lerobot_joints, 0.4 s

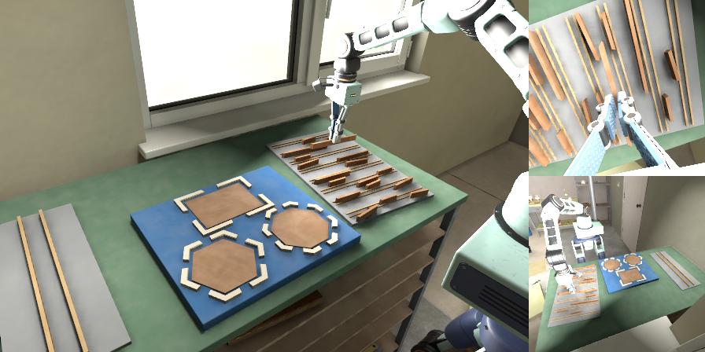R joints 39 66 35 62 -37 62 -78, 628 -237 87, 0 0 -100, 97 -26 0, 5. Torso joints 413. Base. Camera -1 645 620, 61 -57 -55, -66 -75 4
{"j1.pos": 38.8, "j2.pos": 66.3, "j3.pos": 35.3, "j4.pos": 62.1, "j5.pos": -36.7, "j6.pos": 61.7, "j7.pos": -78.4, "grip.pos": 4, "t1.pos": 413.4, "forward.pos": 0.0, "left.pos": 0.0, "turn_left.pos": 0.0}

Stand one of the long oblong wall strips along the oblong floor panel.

{"j1.pos": 31.5, "j2.pos": 63.5, "j3.pos": 36.6, "j4.pos": 67.7, "j5.pos": -37.4, "j6.pos": 60.4, "j7.pos": -70.0, "grip.pos": 0, "t1.pos": 414.4, "forward.pos": 0.0, "left.pos": 0.2, "turn_left.pos": 0.0}
